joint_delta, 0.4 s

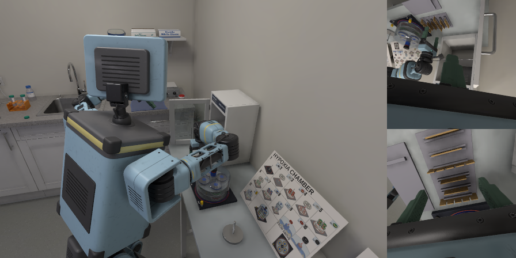R joints 109 12 -103 79 -86 77 10, 519 -22 87, 0 2 -100, 84 -55 -1, 94. L joints 102 76 -60 106 119 -75 -33, 466 323 331, 30 -62 -72, 90 43 0, 0. Torso joints 469. Base. Camera -279 -670 850, 66 58 -49, 67 -74 2

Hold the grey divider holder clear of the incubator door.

R493477497472498503492500 L499500500500501501499500 B500500500
